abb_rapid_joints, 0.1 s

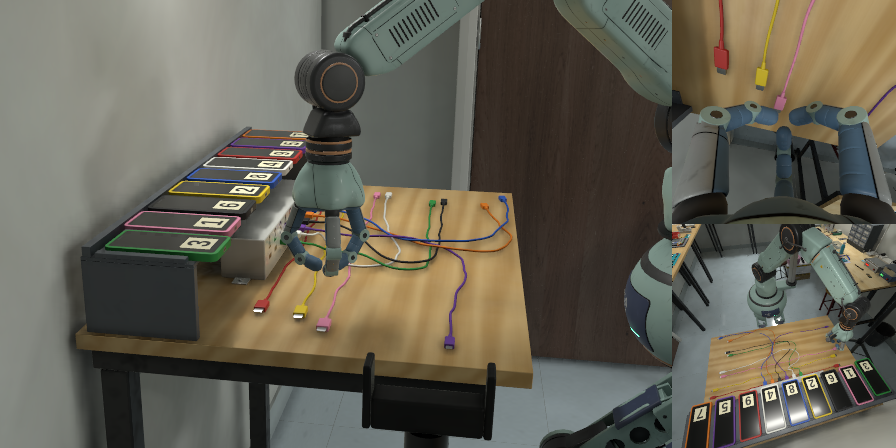R joints -28 35 80 -2 55 -138, 491 281 72, -1 5 -100, -97 22 2, 15, tips 0 -16 133, 13 7 132, -14 8 133. Torso joints 198. Base. Camera 321 1302 474, 15 -94 -31, -99 -16 1
MoveAbsJ [-27.8,34.6,80.1,-2.4,55.0,-138.3], vmax, fine, tool0;
g_MoveTo 15.1;
Set_thumb [0.0,-15.8,132.7];
Set_index [13.1,7.4,132.5];
Set_middle [-13.8,7.8,132.7];
Set_torso [197.7];
Set_base [0.0,0.0,0.0];

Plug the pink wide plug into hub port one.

MoveAbsJ [-27.6,35.1,80.7,-2.7,53.8,-129.6], vmax, fine, tool0;
g_MoveTo 15.0;
Set_thumb [0.0,-15.7,132.7];
Set_index [13.6,7.9,132.4];
Set_middle [-14.4,8.2,132.8];
